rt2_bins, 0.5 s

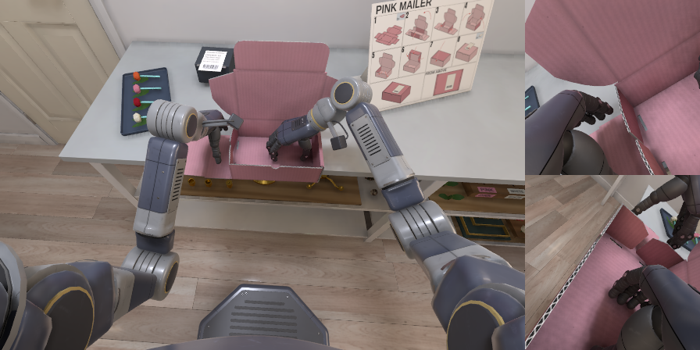R 509 -48 17, 1 0 -100, 0 100 0, 63, tips 16 7 124, 21 85 125, 4 84 124, -13 86 122, -28 88 109. L 518 141 56, 4 -11 -99, -100 -2 -4, 96, tips 15 9 124, 21 -102 125, 4 -102 126, -13 -103 122, -28 -102 104. Base. Camera 98 4 564, 53 3 -84, 5 -100 0

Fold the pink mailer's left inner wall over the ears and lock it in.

0 128 128 128 128 128 128 95 128 128 128 128 128 128 128 128 128 128 128 128 128 128 128 93 176 136 65 112 136 73 128 118 129 128 138 128 128 137 128 128 142 128 128 139 132 128 128 128
